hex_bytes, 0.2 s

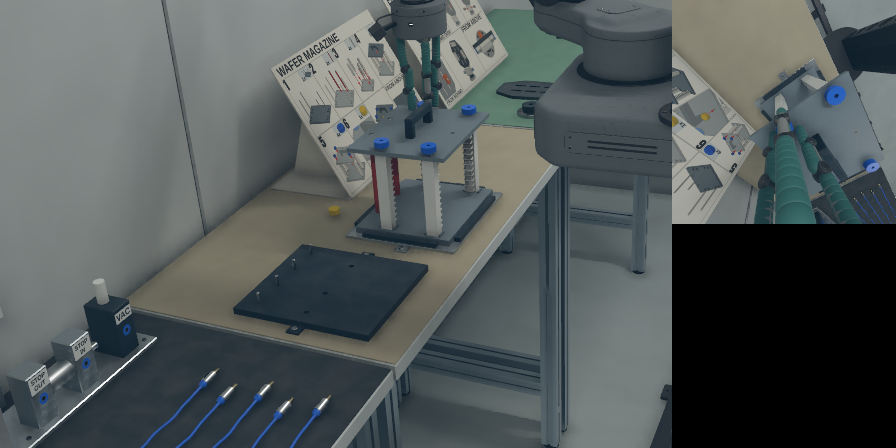R 100 662 1796, 0 100 0, 93 0 -36, 35. Base. Camera 841, -5 45 89, 99 10 0

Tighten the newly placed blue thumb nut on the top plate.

8097F97FF7FC804247B9A800800800
